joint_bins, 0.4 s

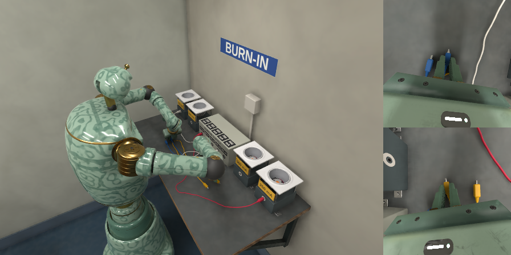R joints 87 32 -106 103 102 -121 16, 463 -230 20, 12 -49 -87, -98 -22 -1, 12. L joints 86 32 -108 112 112 -128 39, 397 220 20, 2 50 -86, 100 -3 0, 12. Torso joints 308. Base. Camera 2 -914 960, 35 73 -59, 88 -47 -5

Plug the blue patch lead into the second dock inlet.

135 131 130 147 121 123 109 0 134 137 132 144 119 119 98 0 128 128 128 128
